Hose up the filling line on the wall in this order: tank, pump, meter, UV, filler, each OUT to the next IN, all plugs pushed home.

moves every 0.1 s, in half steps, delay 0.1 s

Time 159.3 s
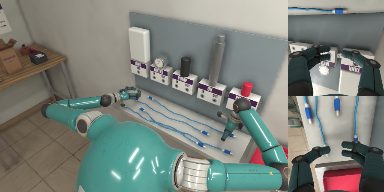C538 R595709424496599516563490577025t500479630i512520630m488520630e612676346 L480697514579516559440505580025t500522630i512480631m488480631e365676453

R506508511495496485500 L515514503451466500500
R506508511495496485500e500488520 L516514507453464499500
R506510511495496487500e502482518 L516516509453462501500e550504553
R509508513495496487500e500486518 L516518507453462501500
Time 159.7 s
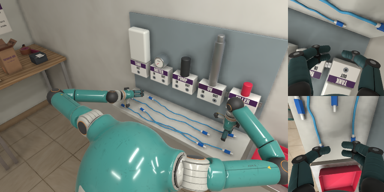C538 R597712426508599512559486579025t500479630i512520630m488520630e612675351 L483701515563539567423532555025t500522630i512480631m488480631e373665465

R509508513495496487500e498496519 L520520506455462501500
R509508513498496488500e498500519 L522518508457460501500
R509512513496496491500 L524522509458458503500
R511510514496496491500 L525522511460456502500
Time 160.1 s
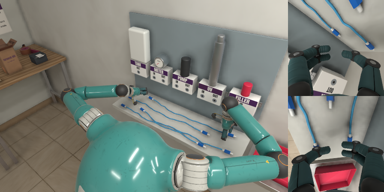C538 R599713429517598509555483581025t500479630i512520630m488520630e612673355 L487706517543563565412544517025t500522630i512480631m488480631e387675476

R513508516496498493500 L526522515460456502500
R513512516496498493500 L528526517460456504500
R514512518 L532526518462456504500
R516512519497500496500 L534526517464456503500
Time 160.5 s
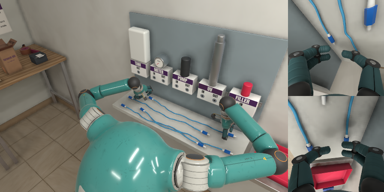C538 R602716432523597506553482583025t500479630i512520630m488520630e611674359 L492712520522582553412540473025t500522630i512480631m488480631e407684485

R516512519497500496500 L532526518468458503500
R514510518 L530524516474464501500e566500511
R511508512500500498500 L521516512482476500500e540488508
R506504507 L512508510490486500500e520486506
